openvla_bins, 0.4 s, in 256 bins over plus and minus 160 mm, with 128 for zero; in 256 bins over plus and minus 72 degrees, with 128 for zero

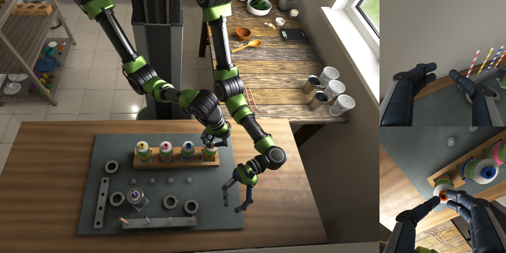R 95 67 871, -6 50 86, -92 -36 15, 11, tips 0 -13 144, 12 14 145, -12 15 146. L 151 278 761, -46 84 -28, -89 -43 19, 24, tips 0 21 146, 12 -20 147, -12 -20 147. Base. Camera 1808, 6 -51 -86

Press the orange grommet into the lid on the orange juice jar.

128 128 128 128 128 128 15 128 124 130 128 130 129 128 131 129 128 128 128 128 128 128 48 128 128 128 128 128 128 128 128 128 128 128 128
